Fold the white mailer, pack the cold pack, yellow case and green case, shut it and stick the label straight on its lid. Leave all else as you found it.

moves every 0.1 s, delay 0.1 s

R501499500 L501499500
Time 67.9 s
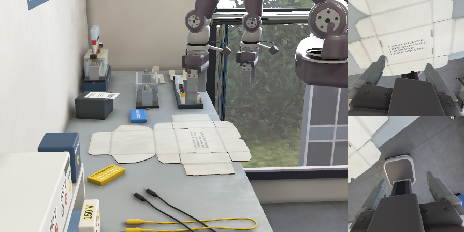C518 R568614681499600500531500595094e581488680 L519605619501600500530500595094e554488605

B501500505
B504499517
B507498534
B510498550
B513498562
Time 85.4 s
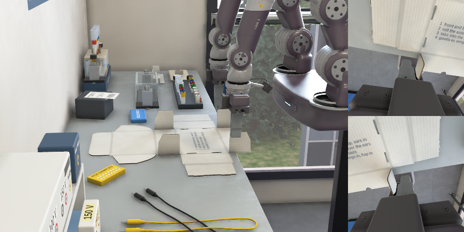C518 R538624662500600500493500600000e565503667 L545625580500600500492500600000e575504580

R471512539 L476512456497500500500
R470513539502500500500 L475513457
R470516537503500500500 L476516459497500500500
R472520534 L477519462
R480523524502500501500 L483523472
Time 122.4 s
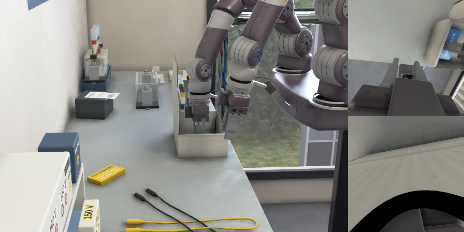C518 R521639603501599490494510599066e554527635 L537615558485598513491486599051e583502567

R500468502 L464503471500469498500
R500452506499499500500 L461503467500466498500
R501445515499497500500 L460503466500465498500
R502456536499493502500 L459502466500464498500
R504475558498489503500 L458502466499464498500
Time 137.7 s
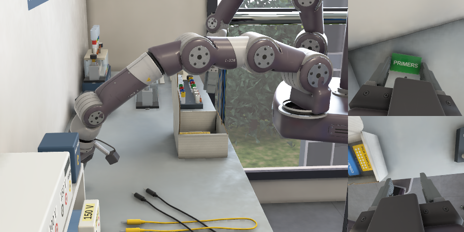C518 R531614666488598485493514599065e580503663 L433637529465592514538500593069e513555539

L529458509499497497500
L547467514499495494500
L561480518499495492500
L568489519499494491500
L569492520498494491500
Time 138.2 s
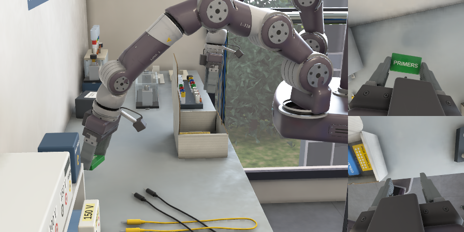C518 R531614666488598485493514599065e580503663 L453622535471595510531500595069e523530544

L569493520498493490500
L569492520499493490500
L570492520499493491500
L570492520498494491500
L569492520498494490500
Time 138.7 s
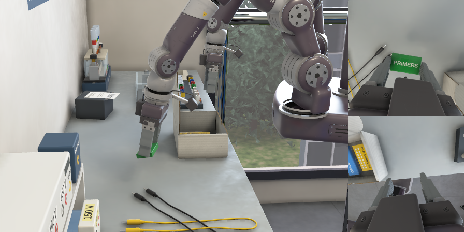C518 R531614666488598485493514599065e580503663 L488618545484599504519499598069e541511551

L568493520499493490500
L565493526499493493500
L558494535499493495500
L541496549500494500500
L522498560501495504500
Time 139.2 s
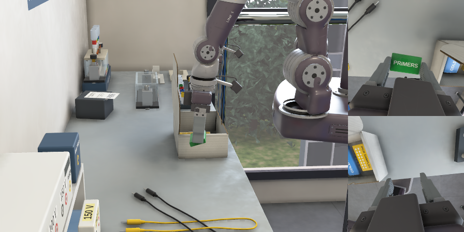C518 R531614666488598485493514599065e580503663 L520615559494600499507501600069e560500560

L507500567501496508500
L500501570502496510500
L497502572502496511500
L497501571502496511500
L497502570502497511500
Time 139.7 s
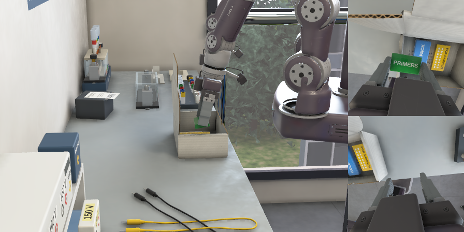C518 R531614666488598485493514599065e580503663 L521615593478597497499503600069e567501573

L497502567503497511500
L498501556502497509500
L498500542502498507500
L499500523
L500499509
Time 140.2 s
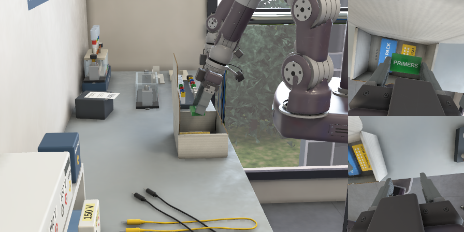C518 R531614667488598485493514599065e580503663 L519616621463593497493501600069e568509587

hold
hold
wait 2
L501500499
hold
L501500499
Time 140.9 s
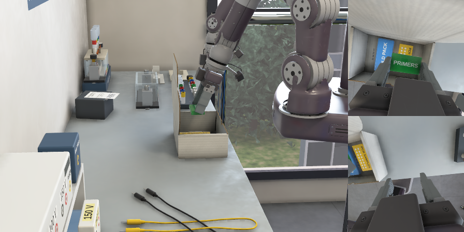C518 R531614666488598485493514599065e580503663 L519616622463593497494500600069e568509588

hold
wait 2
L500510499
L500522498
L500533498
L500536499
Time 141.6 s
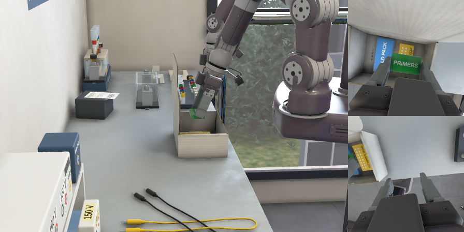C518 R531614666488598485493514599065e580503663 L519621621463593497494501600069e566512590

L500532499e491523513
L501523499e493515510
L501511500e497508505
L501503500
hold
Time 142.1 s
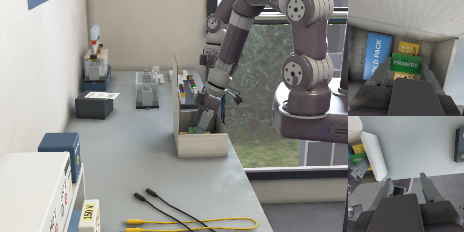C518 R531614667488598485493514599065e580504663 L519635621463593497494500600069e562522595

hold
R501499499500500500485 L500499499500499500510
hold
L501499499
hold
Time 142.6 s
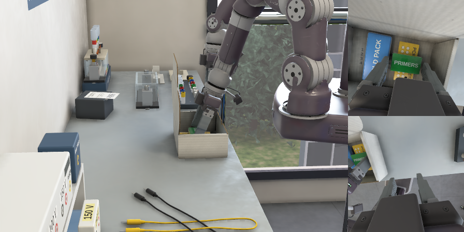C518 R531614666488598485493514599050e581504663 L519635621463593497493500600079e562522595

L501497499
L501486500
L501473499
L501459495
R501499498 L501452487502500499500
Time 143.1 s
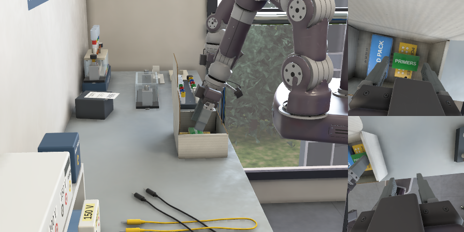C518 R531614666488598485493514599050e581504663 L519628621463593497493500600079e564518593

R502500489501500499500 L500462468504501495500
R503500478502500499500 L499479451506501492500
R503500471503500498500 L498491449506501493500
R504500469503500498500 L499495456505501494500
R504500470502500498500 L500496462504501494500
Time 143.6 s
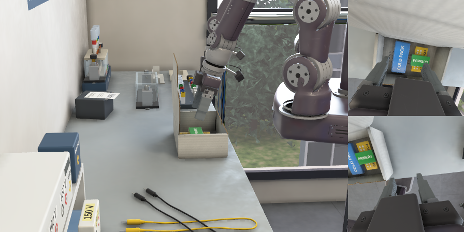C518 R532614657490599488493511599050e581503659 L519614603471596507494491599079e568502577

R504500471502500498500 L499497464503500495500
R504500471502500498500 L498497464503500497500
R504501470502500498500 L499497463504500498500
R505500468502500498500 L499497463505501498500
R505500461502500498500 L498497455506501499500e504502478
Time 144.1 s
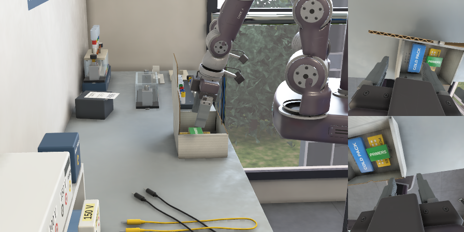C518 R534615644493599492494507600050e580503651 L519613587478597514494485599079e566498568

R506501452503499497500 L496497445508501500500e498501475
R506505448504499497500 L490497441509500502500e492503472
R506509450504500497500 L484497443509500503500e487508471
R504514464502500497500 L477497460507500502500
R503518480 L473497480
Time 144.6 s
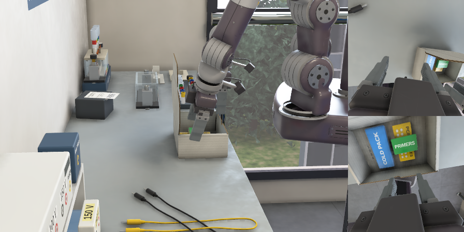C518 R537617618499600500494500600050e578506637 L513611558477592531497467594079e565500555

R502514494 L479498495
R501505500499500500500
L500498501500500501500
hold
L501499500
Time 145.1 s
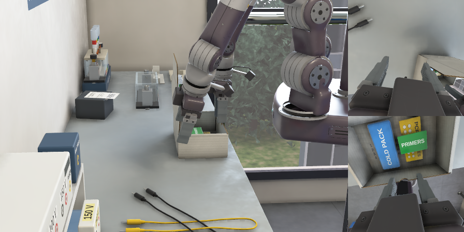C518 R537622615500600500493500600050e574509633 L506610555477592533497466594079e559502551

hold
hold
R501500501
R501500501 L501499502
hold
hold
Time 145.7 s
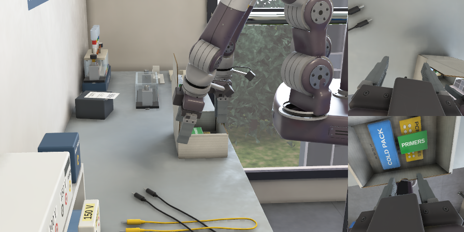C518 R537622615500600500493500600050e574509633 L506610555477592533497466594079e559502551

hold
R502503501 L502499506
R504508501 L502499511500501500500
R503509501 L501499512
R502508501 L501499508
L505499505
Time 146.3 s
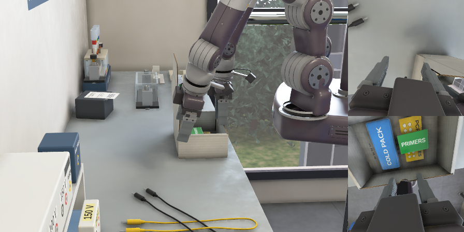C518 R538624615500600500493500600049e574510633 L506610559477592533498466594079e559502553

R502509501 L510500505
L515501506
L518502507
L520503509
L521504513
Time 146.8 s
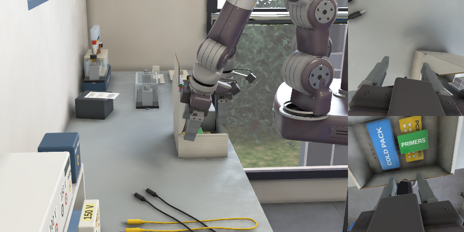C518 R538624615500600500493500600049e573510633 L512610560476592533498466594078e563501554

L520504518e509495508
L517503524e507495509
L511500529e505495511
L505499532e505497512
L497499532500500502500e503499511
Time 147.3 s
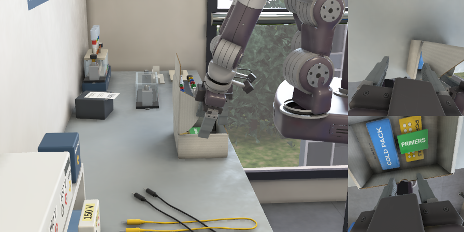C518 R538624615500600500493500600049e573509632 L521612570477592533498466594079e568499558

L490501530500499504500
L481502525500499505500
L474504520500499505500e485508507
L471506513500500504500e479509506
L472508508
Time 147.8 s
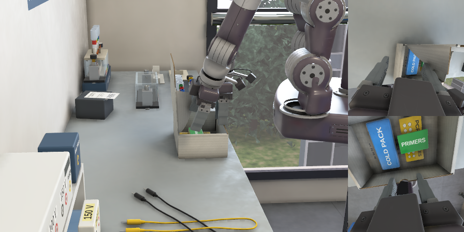C518 R538624615499600500493500600049e573509632 L514613584471590531498467594079e566501563

L475508504
L480507502
L487504500
L494501500
hold
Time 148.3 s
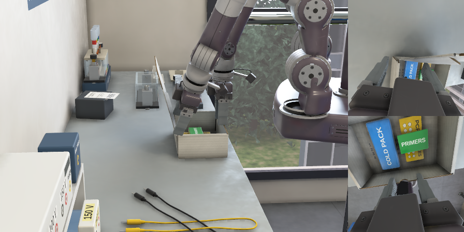C518 R538624615500600500493500600049e573510632 L504616586470590532500467594079e556505565

L501499500
L515493498500499500500
R501506501 L530488496
R500495504500500500500 L539490491500500498500
R497483509499500502500 L541495486500501495500
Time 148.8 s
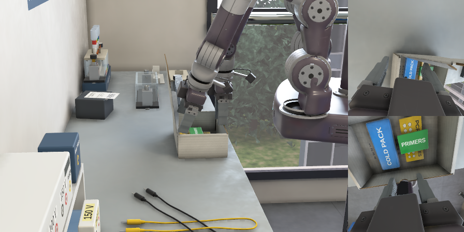C518 R538624615500600500493500600049e573510633 L509614585469590532499466594079e562502564

R487476523495501505500 L537498480500501494500
R480478536492500508500 L532499481500501493500
R475484546491500509500 L525500500496500493500
R474490548491500510500 L519502522492500493500
R475493544491500509500 L515502534491500493500
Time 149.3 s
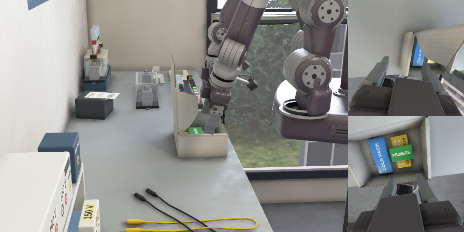C518 R530615628491599490493510599050e578504644 L526612579478592531497468595079e571498561

R478495539492500508500 L514502535491500493500
R479494536493500508500 L514501534492500493500
R480494536493501508500 L515501535492500493500
R480494537493501508500 L515500535492500493500
R475494537493500508500 L516504537491500493500
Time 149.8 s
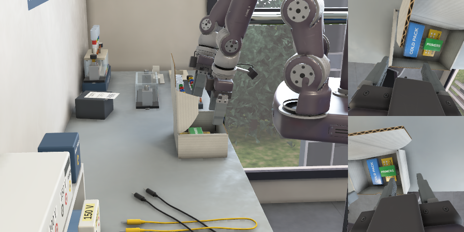C518 R518611648477594475491524597050e577506657 L533614596490598515494484599079e566495573

R467493537492500509500 L516510539490500493500
R464495527494500507500 L513517531492500494500
R466496512497500504500 L508522517495500496500
R476497500499501502500 L504518505
R489498496
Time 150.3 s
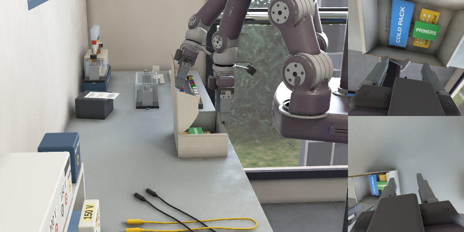C518 R502609664467587464487533593050e570512668 L539620613499600499493501600079e561501589

L502501498
hold
hold
hold
hold
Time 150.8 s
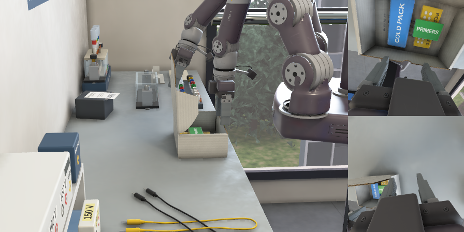C518 R499609663465587464488534593050e569513668 L539622613500600500493500600079e560502591

R501499498 L500500498
R501499498
hold
hold
R500499495 L500504498
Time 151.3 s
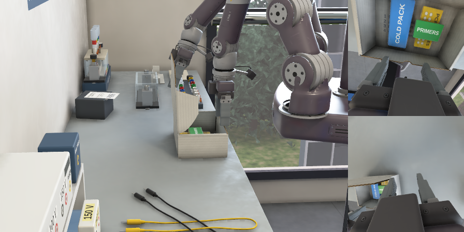C518 R499609663465587464488533593050e569513668 L539623612500600500493500600079e560502591

R500499492500499500500 L500508497500501500500
R500499491 L500509498
R501499493 L500508499
R505500495
R510500496
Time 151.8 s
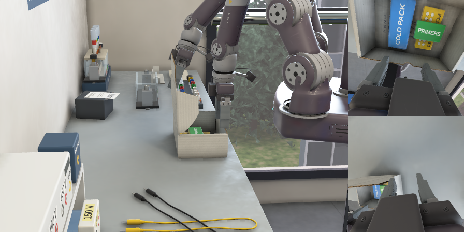C518 R499608660465587464487533593049e568513666 L539624612500600499494501600079e558503592

R515501496
R518502495
R521504492
R523505488
R522505483
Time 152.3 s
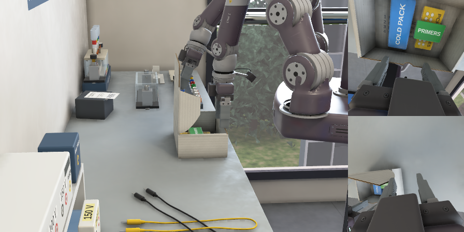C518 R508609659464586464488534593049e573510665 L539624612500600499494501600079e558503592

R519504477
R513502471
R508500468
R500500468
R493503469
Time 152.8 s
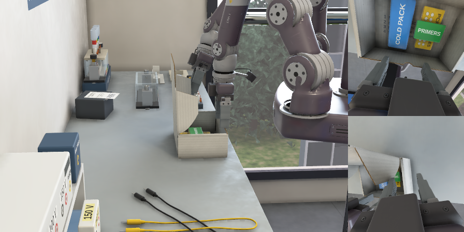C518 R515610646465587464487533593050e579508660 L539624612500600499494501600079e558503592

R484505472500500500500
R477506477
R473506483
R473508489
R476508494
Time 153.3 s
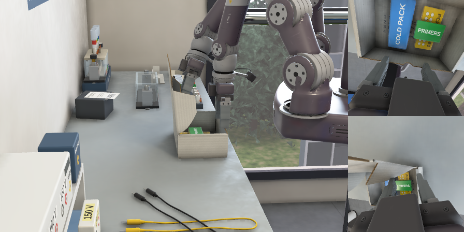C518 R506612634466587464487533593050e573510654 L539624612500600500494500600079e558503592

R481507496
R487504498
hold
R497500500
R500499501
